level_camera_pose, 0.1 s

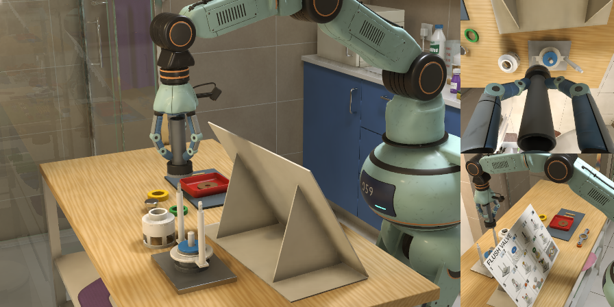R -119 441 1403, 0 100 1, -10 0 -99, 26, tips 0 -21 146, 19 11 146, -17 10 147. Base. Camera 695, -1 30 95, 100 2 0
R470610601500600501490500401026t500500500i500500500m500500500 B500500500

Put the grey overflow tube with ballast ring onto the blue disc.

R474615591500600500490500401011t500515493i483490491m519488489
